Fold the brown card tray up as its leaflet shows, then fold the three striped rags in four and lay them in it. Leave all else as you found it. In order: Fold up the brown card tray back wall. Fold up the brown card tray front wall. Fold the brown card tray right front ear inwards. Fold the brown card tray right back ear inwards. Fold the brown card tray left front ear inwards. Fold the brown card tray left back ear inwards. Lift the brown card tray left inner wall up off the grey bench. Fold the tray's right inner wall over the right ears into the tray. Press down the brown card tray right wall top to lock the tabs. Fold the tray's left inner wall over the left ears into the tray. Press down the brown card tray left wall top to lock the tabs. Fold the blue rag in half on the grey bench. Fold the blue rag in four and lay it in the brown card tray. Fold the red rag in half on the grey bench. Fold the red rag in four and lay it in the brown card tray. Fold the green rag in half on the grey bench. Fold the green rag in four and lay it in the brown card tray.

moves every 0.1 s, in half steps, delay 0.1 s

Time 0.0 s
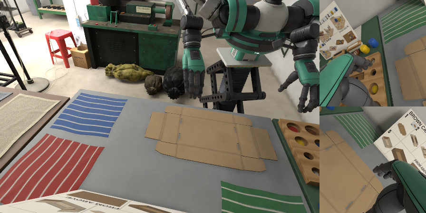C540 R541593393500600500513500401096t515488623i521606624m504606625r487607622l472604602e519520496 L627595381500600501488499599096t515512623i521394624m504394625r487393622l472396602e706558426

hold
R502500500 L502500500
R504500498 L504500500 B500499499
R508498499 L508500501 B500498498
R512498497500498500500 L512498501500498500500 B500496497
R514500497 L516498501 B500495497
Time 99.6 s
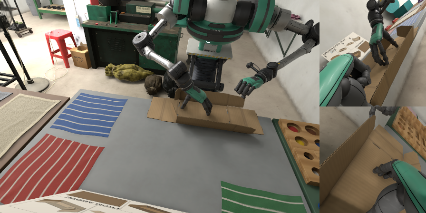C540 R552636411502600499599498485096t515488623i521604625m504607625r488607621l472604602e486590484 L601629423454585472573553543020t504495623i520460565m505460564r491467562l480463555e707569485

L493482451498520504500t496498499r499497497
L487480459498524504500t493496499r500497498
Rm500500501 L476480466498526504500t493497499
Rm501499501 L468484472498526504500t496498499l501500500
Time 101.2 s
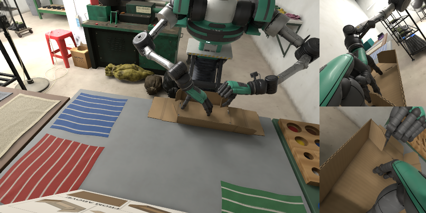C540 R552636411502600499599498484096t515488623i521604625m504609625r488607621l472604602e486590484 L576625418443582503582557496018t497493621i520458564m505460564r491462559l479462554e689579460

hold
Rm501492502 L500500500t501498500
L502498500t501498500
Rm501492502 L517490489500494500500
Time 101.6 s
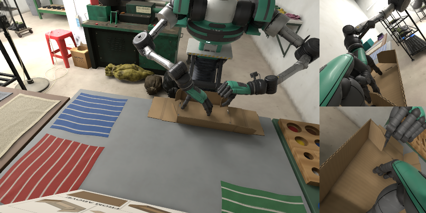C540 R552636411502600499599498484096t515488623i521604625m504608625r488607621l472604602e486590484 L576625418443582503582558496017t497491621i520458564m505460564r491462559l479462554e689579460

Rm501491502 L536480476500488500500t500499500
L552482473500484500500
L559492480500484500500
L569502489500486500500
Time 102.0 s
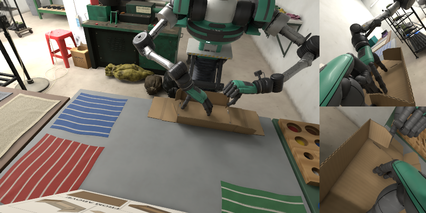C540 R553636411502600499599498484096t515488623i521604625m504607625r488607621l472604602e486590484 L584622414443582498582557503016t497490621i520458564m505460564r491462559l479462554e695576465

L575506493500488500500
Rm501491501 L564508478500492500500
L541508457500496498500
Rm501491501 L526508440500498496500
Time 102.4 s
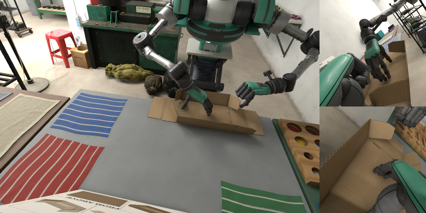C540 R553636411502600499599498484096t515488623i521604625m504607625r488607621l472604602e486590484 L598623410443582493581558509016t497490621i520458564m505460564r491462559l479462554e699574470

L522508435
Rm501492502 L524508435500498496500
L524508437
L516504435504502496500
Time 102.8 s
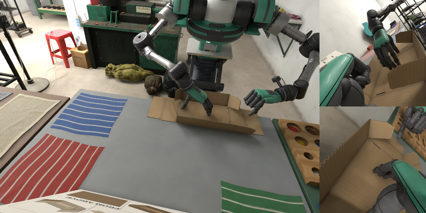C540 R553636411502600499599498485096t515488623i521604625m504606625r488607621l472604602e486590484 L603625397445583493583556510016t497490621i520458564m505460564r491462559l479462554e694576465

L506504432510504497500
Rm500493502 L499504428514506495500
L497506428514506495500
L497504428514506497500
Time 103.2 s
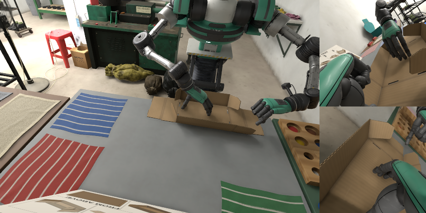C540 R553636411502600499599498485096t515488623i521604625m504606625r488607621l472604602e486590484 L604626384447585501584553511016t497490621i520458564m505460564r491462559l479462554e682578454

L499504430514506497500
Rm500493502 L488506439514506497500
Rm500494502 L475508452512506499500
L470508466510506499500
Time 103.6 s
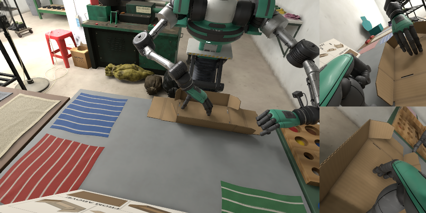C540 R553636411502600499599498485096t515488623i521604625m504605625r488607621l472604602e486590484 L603626373448585511585551512016t497490621i520458564m505460564r491462559l479462554e667578445

L479506481506504498500
L490502493
hold
hold
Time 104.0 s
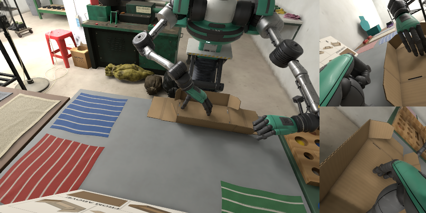C540 R552636411502600499599498485096t515488623i521604625m504606626r488607621l472604602e486590484 L598627369449584517586550511016t497490621i520458564m505460564r491462559l479462554e644575439

Rm500494501
hold
L492504499500496500500
Rm500495501 L485504509500494500500
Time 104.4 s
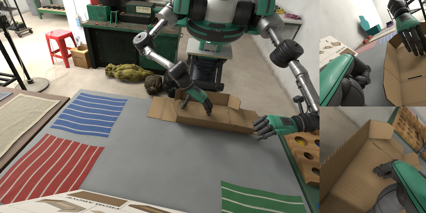C540 R553636411502600499599498485096t515488623i521604625m504606625r488607621l472604602e486590484 L599627369449584517586550512016t497490621i520458564m505460564r491462559l479462554e647576439

L481504519500492500500
L479502521500492500500
L477504521500492500500
L482502531498494504500
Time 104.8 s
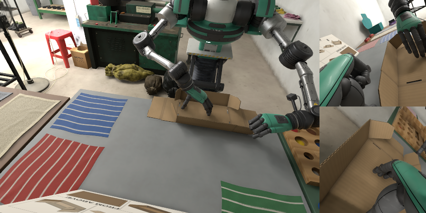C540 R553636411502600499599498485096t515488623i521604625m504606625r488607621l472604602e486590484 L595628372448584514585550516016t497490621i520458564m505460564r491462559l479462554e662579443

L493496548497498510500
Rm500495502 L502488556495498510500
L502488554494496506500
L493490550492494501500
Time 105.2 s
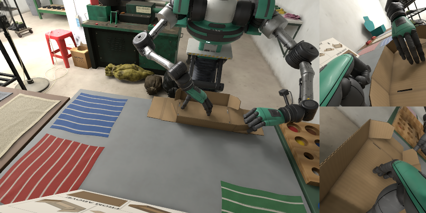C540 R553636411502600499599498485096t515488623i521604625m504606625r488607621l472604602e486590484 L593627381444582510583554517016t496490621i520458564m505460564r491462559l479462554e676581451

L483492547490494499500t501500500
L475492542488492497500t501499500
L471496538486490497500
L466498532484490497500t501499500
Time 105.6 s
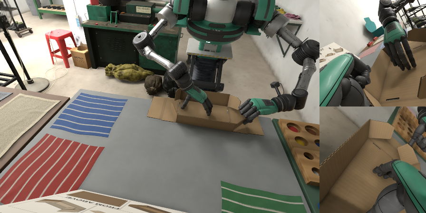C540 R552636411502600499599498485096t515488623i521604625m504606625r488607621l472604602e486590484 L590625390445584501582554517016t496490621i520458564m505460564r491462559l479462554e685579457

L458500525484490497500
Rm499496501 L453502513488490499500
L450504503494490500500
L449506489500490500500
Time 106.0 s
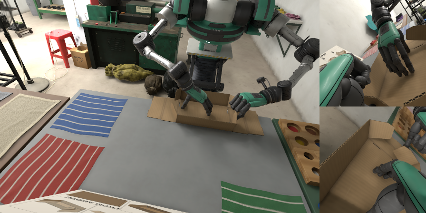C540 R552636411502600499599498485096t515488623i521604625m504606625r488607621l472604602e486590484 L582626394447584489582554518015t496490620i520458564m505460564r491462559l479462554e685579457

L447508478500490500500
L461510479500492500500
L481506489
Rm500496502
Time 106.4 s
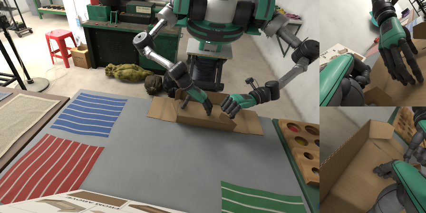C540 R552636411502600499599498485096t515488623i521604625m504606625r488607621l472604602e486590484 L573627391448584486581554523015t497489621i520458564m505460564r491462559l479462554e680580453

hold
hold
hold
L523500520500502500500
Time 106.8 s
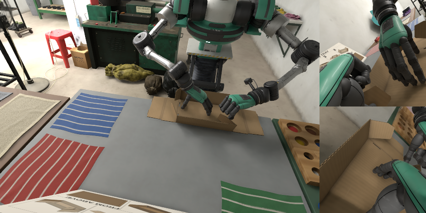C540 R552636411502600499599498485096t515488623i521604625m504606626r488607621l472604602e486590484 L573627391448584486581554523015t497489621i520458564m505460564r491462559l479462554e680580453

L546498535500504500500
Rm500496501 L560500526
L560500502
L555506480
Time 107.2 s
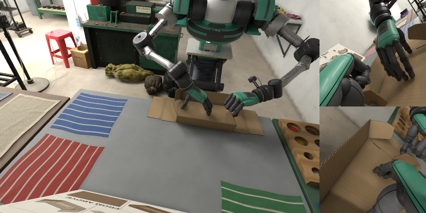C540 R552636411502600499599498485096t515488623i521604625m504606626r488607621l472604602e486590484 L580627395448584486581554521015t497489621i520458564m505460564r491462559l479462554e686579458

Rm500497501 L554508470
L555504484500502500500
L560496502
L561494514500502500500
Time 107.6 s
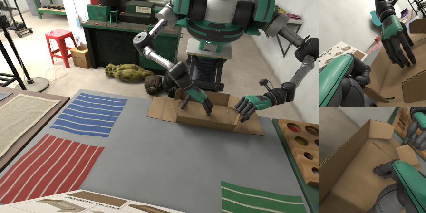C540 R552636411502600499599498485096t515488623i521604625m504606625r488607621l472604602e486590484 L593628392447584487581554521015t497489621i520458564m505460564r491462559l479462554e692579463

L561494518502502500500
L556498530502504502500
L553504542500506502500
L553508550500506504500
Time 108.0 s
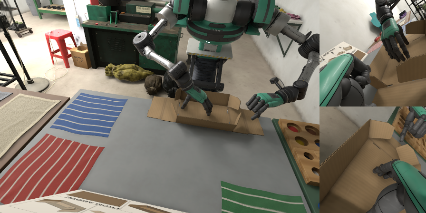C540 R552636411502600499599498485096t515488623i521604625m504606625r488607621l472604602e486590484 L605626397446584488581555520015t497489621i520458564m505460564r491462559l479462554e699575470

L553508552500506504500
L551506551500506504500
L551506549500506504500
L551508549500506504500
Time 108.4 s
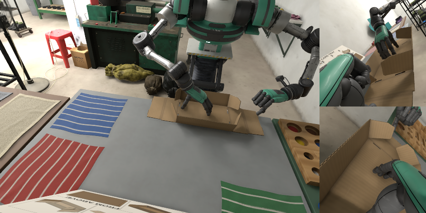C540 R552636411502600499599498485096t515488623i521604625m504606625r488607621l472604602e486590484 L616627408444582489580557516015t497489621i520458564m505460564r491462559l479462554e705570479

L549506547
L532504532502504502500
hold
hold
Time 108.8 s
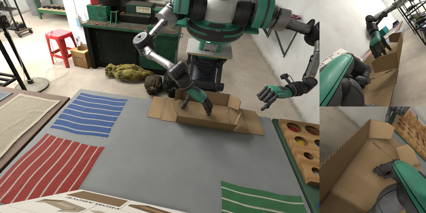C540 R552636411502600499599498485096t515488623i521604625m504606625r488607621l472604602e486590484 L624628416442581490580559514015t497489621i520458564m505460564r491462559l479462554e708565484

hold
hold
L500516498
L502532498
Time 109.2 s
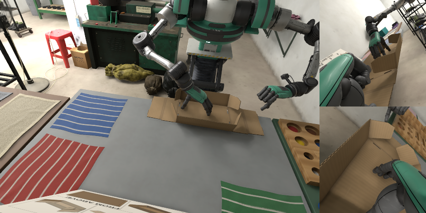C540 R552636411502600499599498485096t515488623i521604625m504606625r488607621l472604602e486590484 L624628416442581491580559514015t497489621i520458564m505460564r491462559l479462554e708566484

L502542498500502500500
L500540498
L500540500
L498538500500502500500
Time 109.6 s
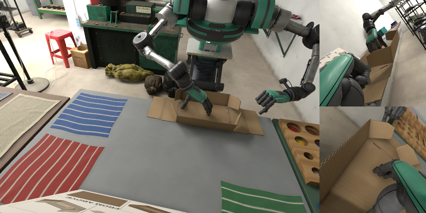C540 R552636411502600499599498485096t515488623i521604625m504606625r488607621l472604602e486590484 L624636415442581491580559513015t497489621i520458564m505460564r491462559l479462554e706571482

L484524501
L466510504
L455500507
L455496507
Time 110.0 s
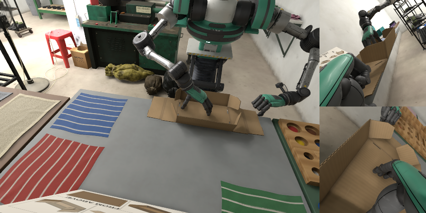C540 R552636411502600499599498485096t515488623i521604625m504606625r488607621l472604602e486590484 L620641416441581492580559512015t497489621i520458564m505460564r491462559l479462554e704574481

L472478502
L490462499
L496452498
Rm500498501 L494452498
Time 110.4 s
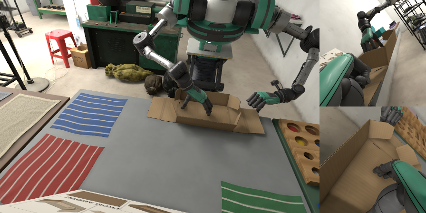C540 R552636411502600499599498485096t515488623i521604625m504605625r488607621l472604602e486590484 L615636417442581492580559512017t496491620i520458564m505460564r491462559l479462554e705572481

L490452493
Rm500498501 L487452487
Rm500498501 L481450479500504500500
L474450472500508500500
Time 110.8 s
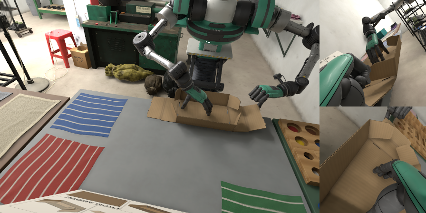C540 R552636411502600499599498485096t515488623i521604625m504606625r488607621l472604602e486590484 L613626415442581492580559512016t497491621i520458564m505460564r491462559l479462554e706569480

Rm500499501 L466450468
L460452469
L457456479
L457462489
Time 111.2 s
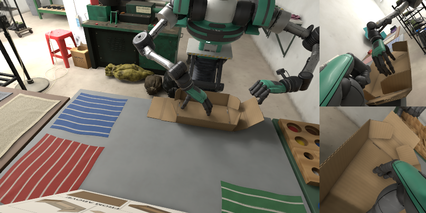C540 R552636411502600499599498485096t515488623i521604625m504606625r488607621l472604602e486590484 L606616409441581494580559509017t497491621i520458564m505460564r491462559l479462554e703571475

L472476496
L488490497
hold
hold
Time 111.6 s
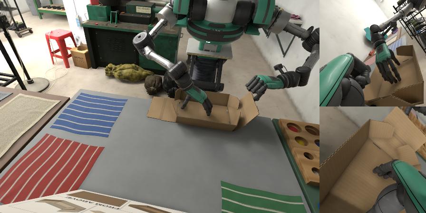C540 R552636411502600499599498485096t515488623i521604625m504606625r488607621l472604602e486590484 L602612409441581494580559509017t497491621i520458564m505460564r491462559l479462554e702571473

hold
L476490498500502500500
L452480499500504500500
L440476502
Rm500500501 L442482504
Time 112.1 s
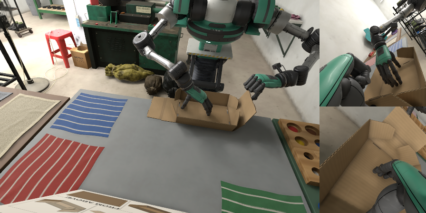C540 R552636411502600499599498485096t515488623i521604625m504606625r488607621l472604602e486590484 L596609409441581495580559508017t497491621i520458564m505460564r491462559l479462554e699572470

L443488506
L445492508
L447498509
L453504507
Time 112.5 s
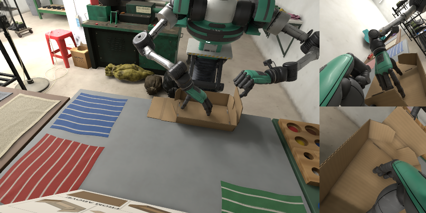C540 R552636411502600499599498485096t515488623i521604625m504606625r488607621l472604602e486590484 L584607410441581495581559508017t496491621i520458564m505460564r491462559l479462554e695574465

L472504504
L488502501
hold
hold
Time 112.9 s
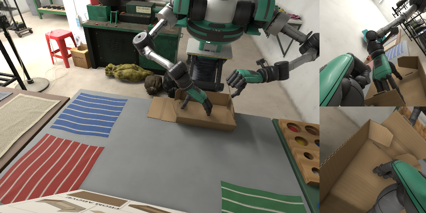C540 R552636411502600499599498485096t515488623i521604625m504606625r488607621l472604602e486590484 L579608411442581495581559508018t496492620i520458564m505460564r491462559l479462554e693574463

hold
L514498495
L531494492
L541492491
L539494491
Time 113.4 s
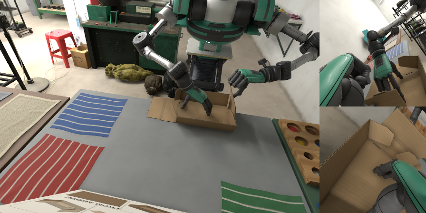C540 R552636411502600499599498485096t515488623i521604625m504606625r488607621l472604602e486590484 L582607410441581494581559508016t496491620i520458564m505460564r491462559l479462554e695574464

L543494491t501498500
L545496491t501498500
L549496489t501498500
L549494489t501498500
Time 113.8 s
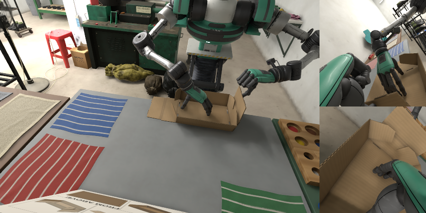C540 R552636411502600499599498485096t515488623i521604625m504606625r488607621l472604602e486590484 L592606409441581495580559508015t497489620i520458564m505460564r491462559l479462554e699571469

L549472491500502496500t501497500
L545454493501504492500
L526458494
L510482497
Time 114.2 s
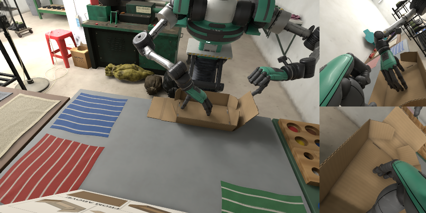C540 R552636411502600499599498485096t515488623i521604625m504606625r488607621l472604602e486590484 L602599407444582495582557507012t498486620i520458564m505460564r491462559l479462554e702567472

hold
L500502498
hold
hold
R500482502 L488500495501504490500t515500504i500504512m500502517r499503515l501504512
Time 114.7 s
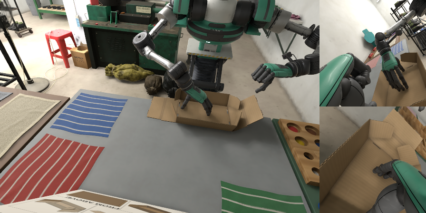C540 R552636411502600499599498485096t515488623i521604625m504606625r488607621l472604602e486590484 L602598407444583496582556507012t498486620i520458564m505460564r491462559l479462554e702567472

R500452502m500500501 L476500492501506482500t515506504i501495542m499476554r498482552l500496539
R496432500502502500500 L471498490501508478500t511511503i502458559m499450558r496448560l496470553
R492436501500502498500m500500499 L470498492501508478500t505516501i502446548m499443540l492438538
R492440501500504496500 L470498494499510480500t503517500i501443520m499456512r499450514l491442513e471490458
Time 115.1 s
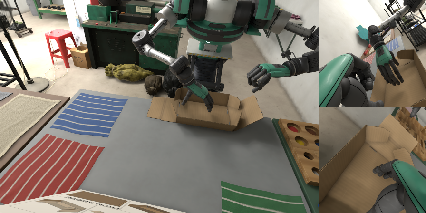C540 R552627411501600500599499484096t515488623i521604625m504606626r488607621l472604602e484587483 L598599405454589499589546503043t512493624i522441618m504430621r488435617l477450603e697567465

R494442504500504496500 L470500496499508480500t503518497i499465499m500472500r500469500l495459493
R492442501500504496500 L470506498499508482500t502517494i499476493m500480496r501475495l500478489
R488442503498502494500 L468510500499506482500t501517492i499480490m500485494r500481492l501483488
R471452512499504488500 L468514502499508484500t500518490i500481489m500483490r500484491l501484487
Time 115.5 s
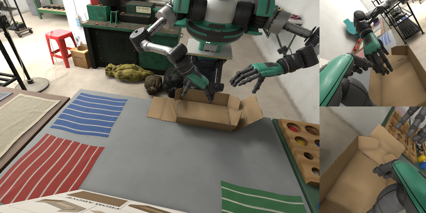C540 R550615411504600499598496482096t515488623i521604625m504606625r488607621l472604602e481583483 L592600405466594501594534498096t515515621i521394624m504391623r487391619l471394601e691565457

R450462523497508484500 L468512502499506484500t497518487i500479484m500485489r500485490l498484485
R436468528495510482500 L468512504499506484500t499512491
R434468530495510480500 L466512504499506484500t500506494m500491492r500492493
R436468530495510480500 L468514502499508484500t501502497r500494495l499496496
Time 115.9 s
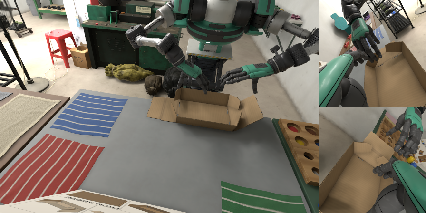C540 R540607416515599495596485477096t515488623i521604625m504606625r488607621l472604602e473582494 L586603405477597502597523493096t514535608i521371608m504375612r487374609l471379588e684565451

R440472528497510482500 L470514502499508484500t501501498m500496497l499496496
R461482517499506488500 L482508503l499497496
hold
hold
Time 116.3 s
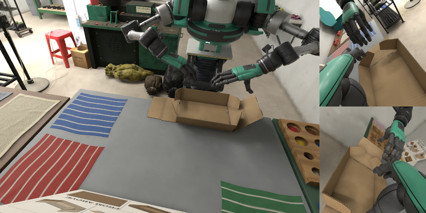C540 R530602420525596492592474472096t515488623i521604625m504606625r488607621l472604602e468581503 L582605406486599503598514489096t515536606i521370607m504370608r487369605l470377585e680564448

hold
L500500500l499498497
hold
L498500502
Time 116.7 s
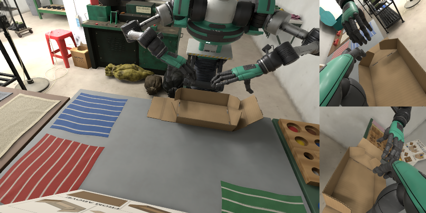C540 R531602420525597493592474472096t515488623i521604625m504606625r488607621l472604602e468581503 L582605405486599502598514489096t515536606i521370607m504370608r487369604l470377586e680564448

L498500502
hold
hold
hold
Rt500507502i501502499m500486501r500491501l500491505
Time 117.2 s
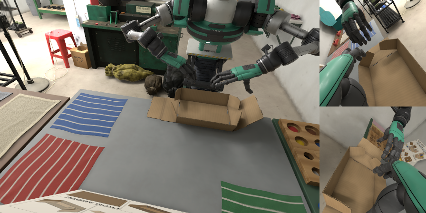C540 R531602420525597493592474472096t515488623i521604625m504606625r488607621l472604602e468581503 L582605406486599502598514489096t515536606i521370607m504370608r487369604l470377586e679564448

Ri501491502m500483501r499483503l497487506
Ri502483504m499486502r497483503l496485506
Rt500503500i503483503m499484499r496483501l497485505
Ri502483502m500484498r498483500l498485503
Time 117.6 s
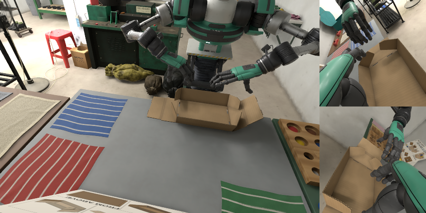C540 R531602420525597493592474472077t515495625i523586629m503588627r485588624l468588609e468581503 L582605406486599502598514489096t515536606i521370607m504370608r487369604l470377586e679564448

Ri501483500m501484497r500484499l499485502
Ri500483499m501485496r502484498l501485501
Ri499483498m501485495r502484497l503486500
Ri498484497m501486494r502485496l505487499
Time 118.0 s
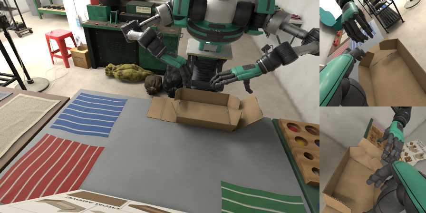C540 R531602420525597493592474472056t515495624i524565629m504567622r486567622l469569612e468581503 L582605406486599502598514489096t515536606i521370607m504370608r487369604l470377586e679564448

Ri498485496m501486493r502485495l505487498
Rm500487492r502486494l505487497
Ri499493497m500488492r502486493l505488496
Ri499495497m500489491r502487492l505488495
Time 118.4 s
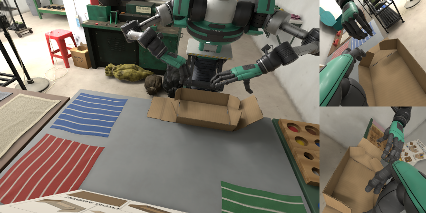C540 R531602420525597493592474472040t515495624i522550624m505550612r488549615l475552608e468581503 L582605406486599502598514489096t515536606i521370607m504370608r487369604l470377586e679564448

R486502507498502496500i499496497m500489490r502488491l505488494 L492506503498502496500t500495505i500506505m500506505r500506505l502506506
R459510517495506486500i499496497m500490490r502488490l504489493 L474520506499504490500t500489509i500512509m500511509r500512510l502511511
R434516528491510479500i499496497m500491489r501489490l504489493 L457532507497506486500t500489509i500512510m500512510r500513510l501512511
R426520531492512475500i500495496m501492489r501490489l505490492 L451536507497506486500t500491507i500512509m500512509r500513509l500512509
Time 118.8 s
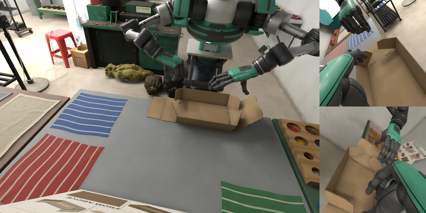C540 R524604423532594489589466470030t515495624i520544620m505537600r491534604l480538600e465580512 L577609406492600502599509486096t515528614i521380615m504379616r487379613l472388597e675564445

R426520531492512475500i500496496m501493488r501491489l505492492 L461540507499506488500t500494504i500512508m500512508r500513508l500504503
R430520529492512475500i500496496m500494488r501492488l504495494 L480548505t500495503i500512507m500512507r500511506l500505503
R440530528491512479500i499496496m500495489r501495490l503497495 L494556502498502496500t500496502i500507504m500505503r500505503
R454548525493510484500i499496496m500498491r501497492l503499496 L498558500498500498500t500495503i500505502m500504502r500503502
